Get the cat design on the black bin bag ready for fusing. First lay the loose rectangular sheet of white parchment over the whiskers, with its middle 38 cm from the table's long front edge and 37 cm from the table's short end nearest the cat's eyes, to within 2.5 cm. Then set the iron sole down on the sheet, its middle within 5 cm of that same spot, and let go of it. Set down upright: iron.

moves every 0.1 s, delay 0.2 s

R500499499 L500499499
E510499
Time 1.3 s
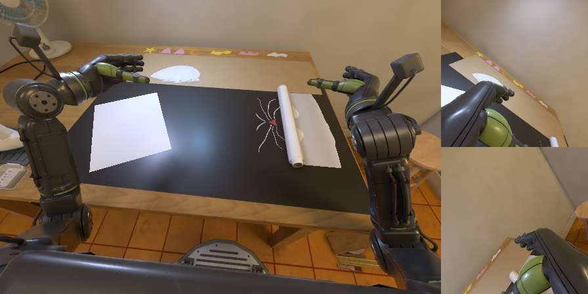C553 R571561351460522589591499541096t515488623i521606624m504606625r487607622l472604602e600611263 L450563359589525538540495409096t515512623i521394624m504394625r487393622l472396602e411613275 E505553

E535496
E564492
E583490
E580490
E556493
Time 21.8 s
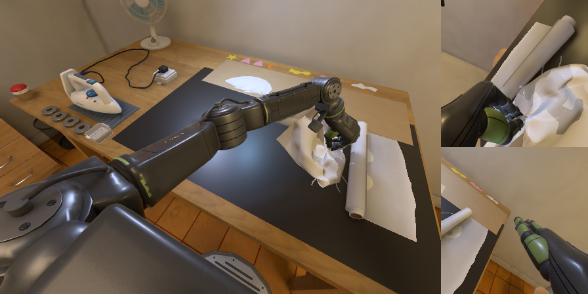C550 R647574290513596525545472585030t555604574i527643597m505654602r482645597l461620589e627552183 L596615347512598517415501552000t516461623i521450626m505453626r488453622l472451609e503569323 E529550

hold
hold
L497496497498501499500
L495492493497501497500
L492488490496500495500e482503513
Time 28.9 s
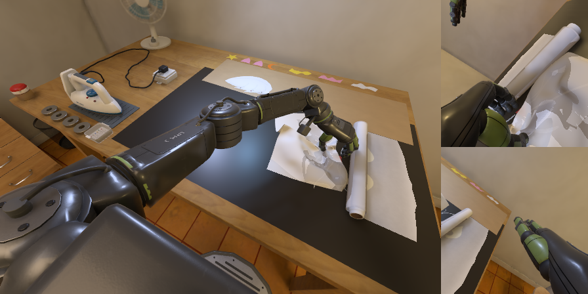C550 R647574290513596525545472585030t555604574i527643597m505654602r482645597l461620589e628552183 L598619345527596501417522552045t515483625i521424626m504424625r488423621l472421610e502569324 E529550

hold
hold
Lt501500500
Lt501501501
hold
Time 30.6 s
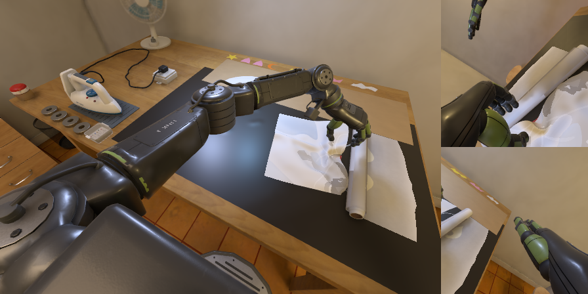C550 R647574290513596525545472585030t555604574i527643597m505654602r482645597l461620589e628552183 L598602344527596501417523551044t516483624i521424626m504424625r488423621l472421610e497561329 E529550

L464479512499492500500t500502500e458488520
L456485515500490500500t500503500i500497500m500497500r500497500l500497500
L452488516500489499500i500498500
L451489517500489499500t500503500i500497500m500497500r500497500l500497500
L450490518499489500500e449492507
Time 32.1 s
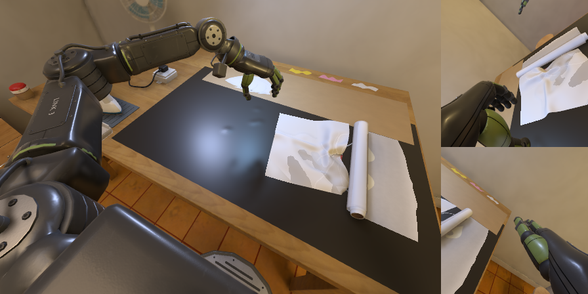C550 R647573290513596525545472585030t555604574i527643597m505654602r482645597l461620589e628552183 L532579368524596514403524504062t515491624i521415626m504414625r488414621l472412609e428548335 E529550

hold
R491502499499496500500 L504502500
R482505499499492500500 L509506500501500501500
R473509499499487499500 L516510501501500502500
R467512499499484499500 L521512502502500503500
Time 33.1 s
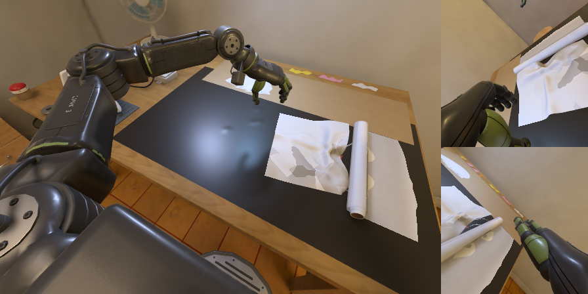C550 R627582290505597525513474596030t555604574i527643597m505654602r482645597l461620589e627552179 L543587370518597517402517504062t515491624i521414626m504414625r488414621l472412610e442549339 E529550

R462513500499482500500 L522514502502500503500e527500503
R463513500499482500500 L522513502502500503500e525501501
R463514500499482500500 L522515501502500503500e528504501
R462513500498482500500 L523512501502500502500e528504500
R463513500498482500500 L522512502502500502500e528504499
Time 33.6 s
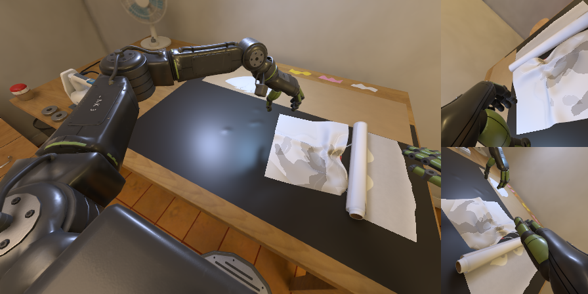C550 R609589289498597523484477596030t555604574i527643597m505654602r482645597l461620589e627553181 L554595372512597520401511505062t515491624i521414626m504414625r488414621l472412610e453550341 E529550

R462514500499482500500 L521514502502500503500e527503497
R462513500499482500500e505508520 L520515502502500503500
R463513500499482500500e505507522 L519515501502500503500
R463513500499482500500 L516517501
R462513500498482500500 L510520501501500501500
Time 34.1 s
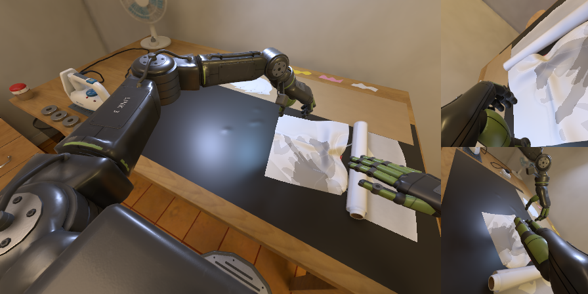C550 R587598289491598518450480584030t555604574i527643597m505654602r482645597l461620589e630558192 L567603373506597523400505505062t515491624i521414626m504414625r488414621l472412610e471552339 E529550

R462513500498482500500 L505521501
R463515501499482500500 L502522500
R464518502499483500500 L500520500
R467523503499486500500 L499515499
R471528504500491500500 L499509499
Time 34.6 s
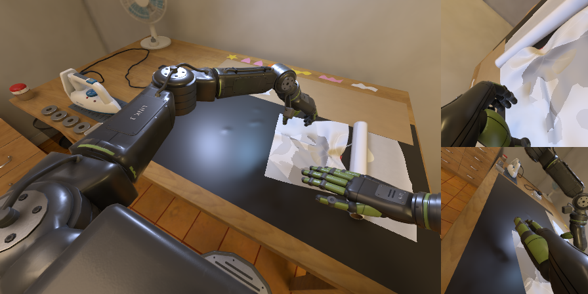C550 R567606289486598512424482563030t555604574i527643597m505654602r482645597l461620589e631566208 L572615374504597524400503505062t515491624i521414626m504414625r488414621l472412610e477559338 E529550

R476536505500496500500 L499505500
R480540507e493520519 L499505500
R487535506 L499506499
R493525503 L499505499
R497517500 L499502499
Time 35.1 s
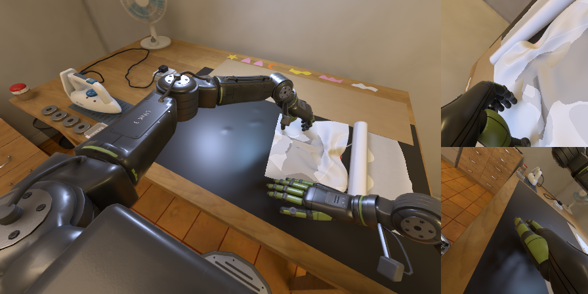C550 R555622292485598509418482554030t555604574i527643597m505654602r482645597l461620589e629574217 L572620374504597524400503505062t515491624i521414626m504414625r488414621l472412610e477561337 E529550

R499513500
R499507500 Lt501500500
hold
Rm500497503
L498502500
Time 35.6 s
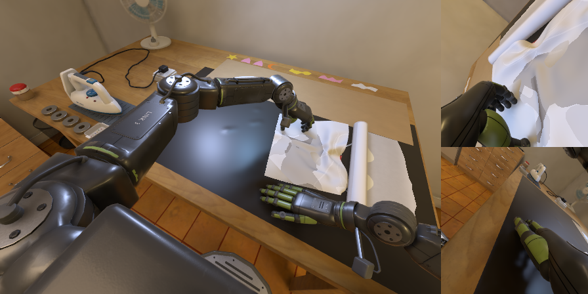C550 R553632293484598510418482554031t555604574i527643597m505656599r482645597l461620589e627579219 L572621374504597524400503505063t514492624i521414626m504414625r488414621l472412610e477562337 E529550

Rm500496504 Lt502500501
R500501499 L499502501500501500500
Rm500496505 L500502503500503500500
R500501500 L501502506500504500500
R500501500499499499500m500495506 L502503508500504499500
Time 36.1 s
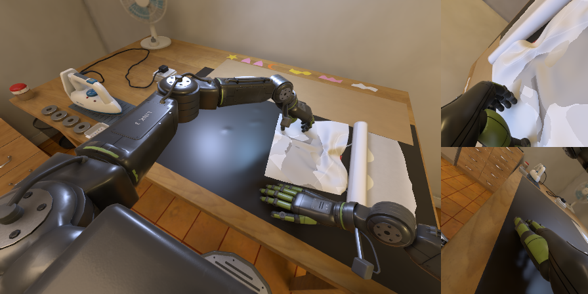C550 R553632293484598510418481554031t555604574i527643597m504655599r482645597l461620589e627579219 L572621374504597524400503506063t515492625i521414626m504414625r488414621l472412610e478562337 E529550

L503503508500505499500t499498500
Rm500494507 L502503508500505499500
L502502509500505499500t499496499
Rm500493507 L502503508500505499500
Rm500493508 L501503504500504499500t498496499
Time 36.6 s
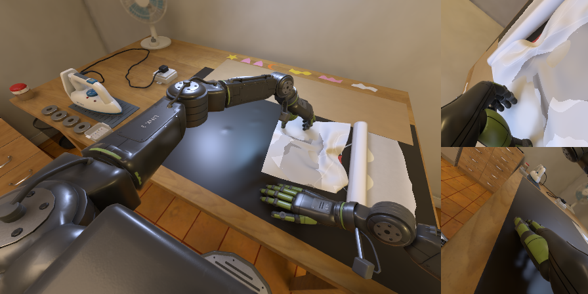C550 R553632293484598510418481553031t555604574i527643597m504655600r482645597l461620589e627579219 L574621378506597523401502514065t517494625i521414626m504414625r488414621l472412610e485564335 E529550

hold
Rm501493508 L499502501t498496500
hold
Rm501492508
Lt499497501
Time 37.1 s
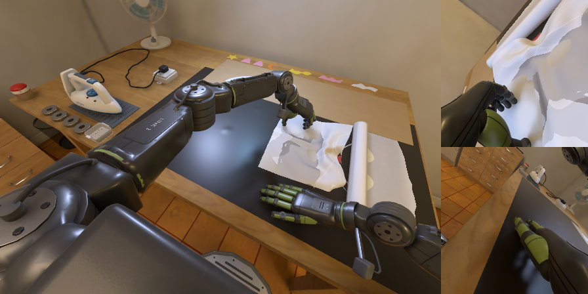C550 R553632293484598511418480553030t555604574i527643597m504655601r482645597l461620589e627579219 L575621379507597523402502518063t515492624i521414626m504414625r488414621l472412610e488565334 E529550

hold
Rm500492508 L500502498
Rm500492509 L501502496
L502502494
L502501494t503497500
L501500496
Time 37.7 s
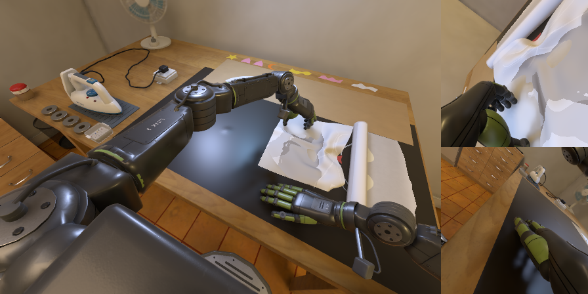C550 R553632293483598511418480553030t555604574i527643597m504654601r482645597l461620589e627579219 L576621379507597524402502518063t512492624i521414626m504414625r488414621l472412610e488565334 E529550

R500501499 L499497498t505498501
R501494498m500491509 L497490499
R503485497 L495481500t504499500
R504474497 L493469500t500501500e490481507
R505465497m500502498 L489463500t499502499
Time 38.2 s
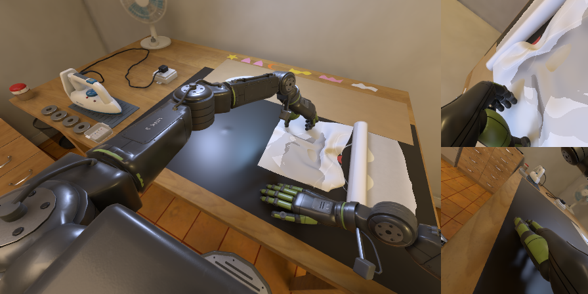C550 R553631293483598510418481553029t555604574i527643597m504652604r482645597l461620589e627579218 L576620377507597523402503518061t516490625i521414626m504414625r488414621l472412610e486564334 E529550

R506460497m500507493 L483463500500499500500
R508461496m500507493 L477468502500497500500t499502500
R512465497500501499500 L467474503501494500500t499501500
R518469497500504500500m500502498 L458481504503490499500t499501500i500499500m500499500r500499500l500499500
R524473497500509500500 L451486504503488499500e447484506
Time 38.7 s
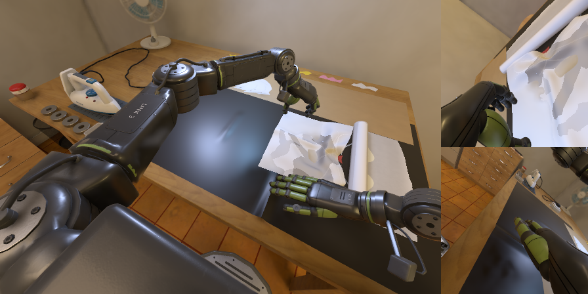C550 R557613291485598510417482553029t555604574i527643597m504652604r482645597l461620589e630571216 L569603378507597524401503516063t516492624i521414626m504414625r488414621l472412610e476554338 E529550

R531476498501515500500 L447488504503488499500t500501500i500499500m500499500r500499500e447485502
R538480498501518501500 L446488504503489499500e449488498
R543483498502518501500 L447489505503489499500t500501500i500499500m500499500r500499500l500499500e451490494
R544484498502517500500 L447489505502488500500
R545483499501517500500 L447488505503488500500t500501500i500499500m500499500r500499500l500498499
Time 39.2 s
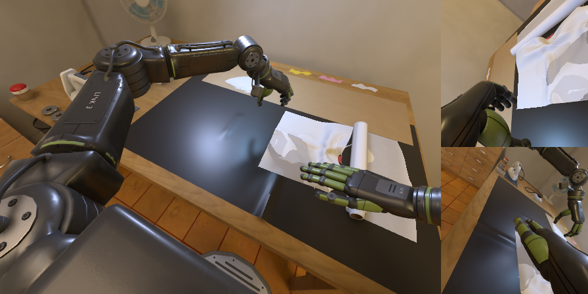C550 R572600290487598514430481568030t555604574i527643597m504654602r482645597l461620589e632562202 L544595381503595531400504496065t515493624i521414626m504413625r488413621l472411609e448546340 E529550

R544484499501518500500 L447489505503488500500i500499500
R544484499501518500500 L447490505503488499500t500501500i500499500m500499500r500499500
R544484498502518500500 L447489505503488499500t500501500l501500500
R544483498502518500500 L447489505503488500500t500502500i500499500m500499500r500498500
R544483499501518500500 L448488506503488500500m500499500e465499478
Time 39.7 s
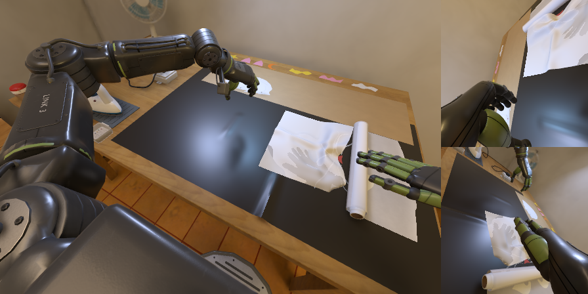C550 R596591290491598520456478587030t555604574i527643597m504654602r482645597l461620589e630556188 L515589384497593536404507474067t515494624i521412626m504412625r487412621l472409608e423544333 E529550

R544484499501517500500 L448488506503488500500i500499500m500499500l500499500
R544484498502517500500 L448489506503488500500i500499500m500499500
R544484498502518500500 L447490505503488499500t500501500i500499500m500499500r500499500l500498500
R544483499502518500500 L447489505503488499500i500499500m500499500
R544483499501518500500 L447489506503488500500t500501500i500499500m500499500
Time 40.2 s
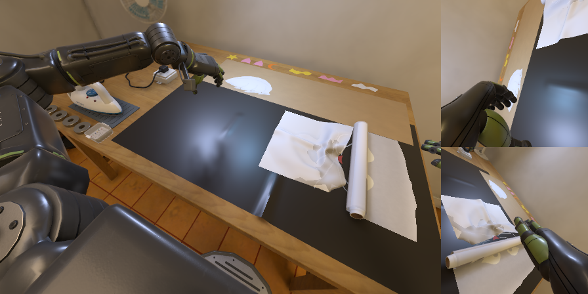C550 R621583290498597525487475596030t555604574i527643597m504654602r482645597l461620589e627552181 L487583387489591540412510454070t515496624i521411626m504411625r487410621l473408608e404546321 E529550

R544484499501518500500 L448491506503488500500m500499500
R541485499502516500500 L448492506503489500500
R525491499501510500500 L447493506503489500500
R509496500 L447494507503490500500
L447495507503491500500
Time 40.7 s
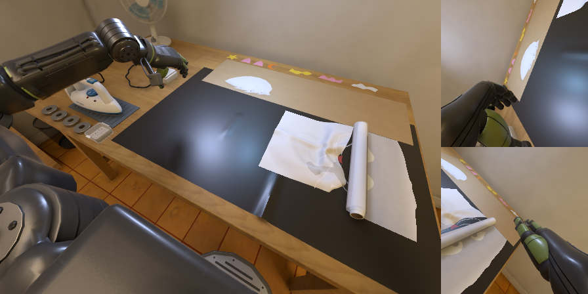C550 R646574290505596527520472594030t555604574i527643597m504654602r482645597l461620589e628552182 L455578390480588542425514435072t515496625i521410626m504410625r487409621l473409609e389551303 E529550

L447497506502491499500
L447498506502491499500e490509479
Re500498499 L446499507503492500500e491510482
L446499507503492500500
L447499507503492500500
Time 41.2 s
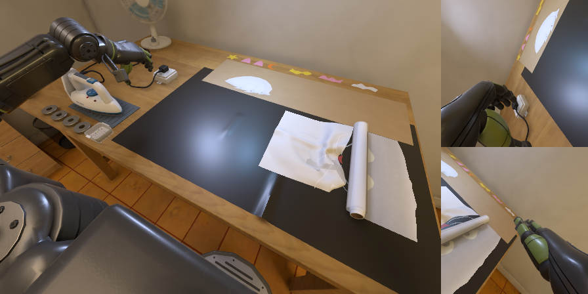C550 R647573290506596527521472594030t555604574i527643597m504654602r482645597l461620589e628552182 L429576393475587543436518425072t515496624i521410626m504410625r487409621l473409609e384553294 E529550

L447501506502491500500
L447499506502491500500
R500500500 L447499507502492500500
L446499507503492500500e499504496
L447499507503492500500e500504500
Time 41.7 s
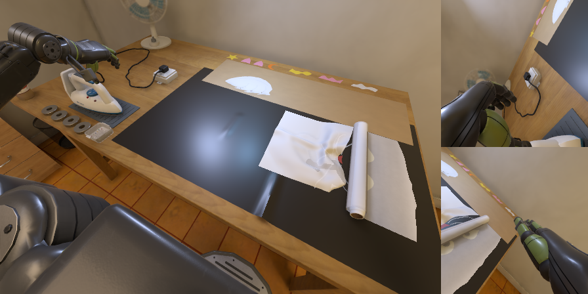C550 R647574290506596527521472594030t555604574i527643597m504654602r482645597l461620589e628552182 L396577397468585542450522416072t515496625i521410626m504410625r487409621l473409609e381556286 E529550

L451499506502492500500e501503503
L470500503501495500500e500499502
L491499501501498500500e500499500
hold
hold
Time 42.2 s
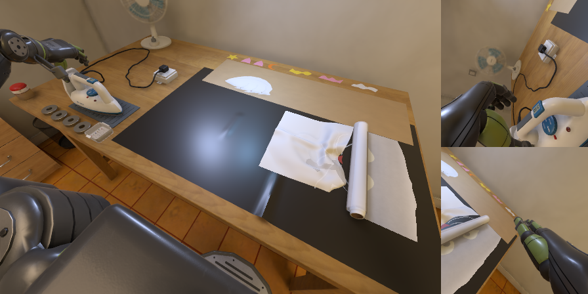C550 R647573290506596527521472594030t555604574i527643597m504654602r482645597l461620589e628552182 L374576399464584541460526412072t515496624i521410626m504410625r487409621l473409609e382557286 E529550

hold
hold
R501500500 L501499500
R502500500 L502499501
hold
R502500500
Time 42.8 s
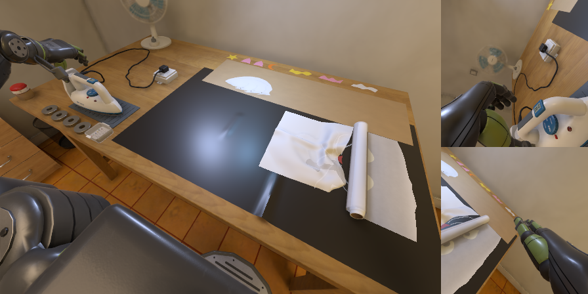C550 R647574290506596527521472594030t555604574i527643597m504654602r482645597l461620589e628552182 L374577399464584541461526412072t515496625i521410626m504410625r487409621l473409609e382557286 E529550

hold
hold
L498504503500501500500
L495510508500502500500i500499500r500502500l499500500
L492517512500503500500t500494500i500502500m500502500
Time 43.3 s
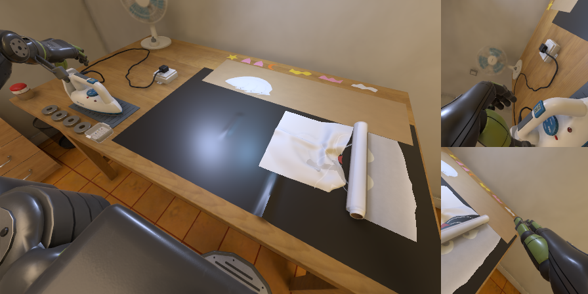C550 R648574290506596527521472594030t555604574i527643597m504654602r482645597l461620589e628552182 L374577400464584541460526412072t515496625i521410626m504410625r487409621l473409609e382557286 E529550

L490522515500504500500t500496500i500504500m500504500r500504500l500502500
L489524517500505500500l500501500
L489523516500504500500t500495500r500504500l500501500
L491519513500503500500t501485499i500506500m500504499l499499499
L493516510t500498500i500501500m500501500r500503500l499499499
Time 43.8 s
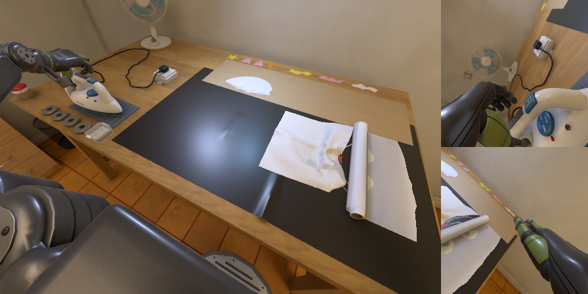C550 R648574290506596527521472594030t555604574i527643597m504654602r482645597l461620589e628552182 L369588407467584543454526415064t515492625i521413626m504413625r487413621l474415610e384556292 E529550

L494514509t500491499i500507499m500505499l499498499
L495512507t499506500i500501500m500502500l499497499
L498506504
Lt500506500i500498500
L501499499
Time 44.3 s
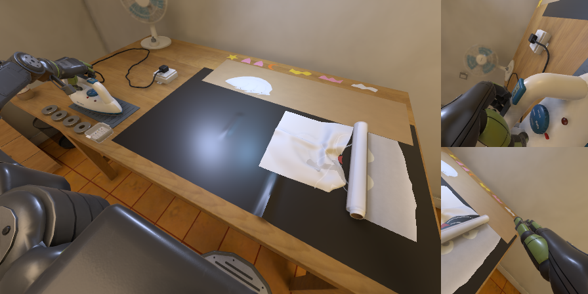C550 R648574290506596527521472594030t555604574i527643597m504654602r482645597l461620589e628552182 L365596412468584544453526416054t515487624i521418625m504418625r487416621l473418611e388553300 E529550

hold
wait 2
Lt500494500i500505500m500505500r500505500l499497498
Ll499497498
Li500505500r500505500l499497498
Lt500496500i500505500m500504500r500505500l499496498
